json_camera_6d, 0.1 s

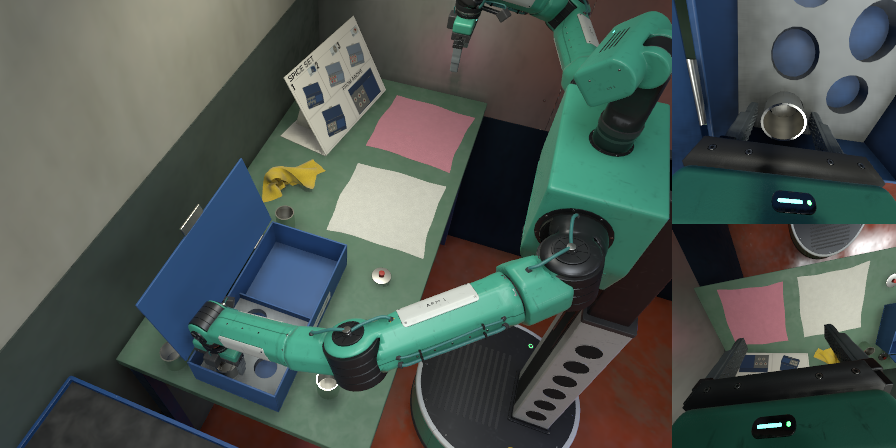R 333 -456 1440, 1 62 78, -36 73 -58, 110. L -267 341 1304, 1 63 78, 93 28 -24, 72. Base. Camera 2135, -1 -62 -78
{"right": {"position": [0.333, -0.456, 1.440], "rotation": [0.931, 0.281, -0.233, -0.365, 0.730, -0.578], "gripper": 0.110}, "left": {"position": [-0.267, 0.341, 1.304], "rotation": [0.368, -0.726, 0.581, 0.930, 0.282, -0.237], "gripper": 0.072}, "base": [0.000, 0.000, 0.000]}

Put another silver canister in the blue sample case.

{"right": {"position": [0.333, -0.457, 1.441], "rotation": [0.931, 0.281, -0.233, -0.365, 0.730, -0.578], "gripper": 0.110}, "left": {"position": [-0.267, 0.339, 1.302], "rotation": [0.368, -0.726, 0.581, 0.930, 0.281, -0.238], "gripper": 0.072}, "base": [0.000, 0.000, 0.000]}
